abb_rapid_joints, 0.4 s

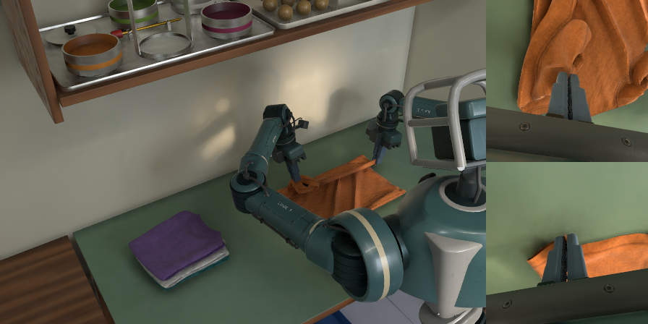R joints 87 31 -95 60 -81 80 -70, 592 -215 29, -2 14 -99, -99 -14 0, 4. L joints 86 22 -81 64 -81 95 -39, 547 104 96, -17 -20 -96, -97 -13 20, 2. Torso joints 313. Base. Camera -565 680 1075, 75 -28 -59, -38 -93 -4
T_ROB_R: MoveAbsJ [87.1,31.0,-95.4,60.1,-81.1,79.7,-69.9], vmax, fine, tool0;
T_ROB_R: g_MoveTo 3.6;
T_ROB_L: MoveAbsJ [85.9,22.1,-80.5,63.7,-81.5,95.0,-39.1], vmax, fine, tool0;
T_ROB_L: g_MoveTo 2.0;
Set_torso [313.0];
Set_base [0.0,0.0,0.0];

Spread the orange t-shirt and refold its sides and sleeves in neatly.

T_ROB_R: g_MoveTo 6.1;
T_ROB_L: MoveAbsJ [85.4,22.5,-80.5,65.1,-80.9,95.5,-37.9], vmax, fine, tool0;
T_ROB_L: g_MoveTo 0.0;
